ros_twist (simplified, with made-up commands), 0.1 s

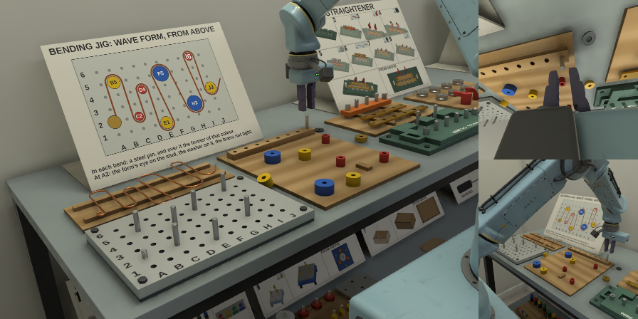R 625 -118 80, -1 -1 -100, 2 -100 1, 16. Camera -156 589 368, 78 -51 -37, -57 -82 -6

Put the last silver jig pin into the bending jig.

twist: {linear: {x: 0.000, y: 0.005, z: -0.064}, angular: {x: 0.00, y: 0.00, z: 0.00}}
gripper: {position: 0.016}
